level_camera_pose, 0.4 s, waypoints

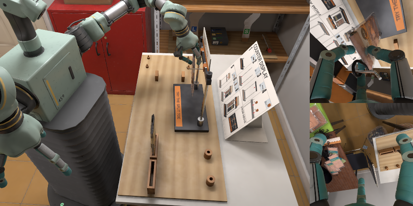R -292 511 292, 0 100 0, 75 0 66, 142, tips 0 -82 147, 71 41 147, -71 41 147. L 169 663 883, 42 91 -1, -91 42 3, 29, tips 0 22 146, 20 -11 147, -20 -11 146. Base. Camera 1730, -1 73 68, 100 2 0
R427628323500600500575500566142t500500500i500500500m500500500 L542666471542591499409542503029t500500500i500500500m500500500 B500500500

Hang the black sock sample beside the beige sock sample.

L541666471542591499409542503030
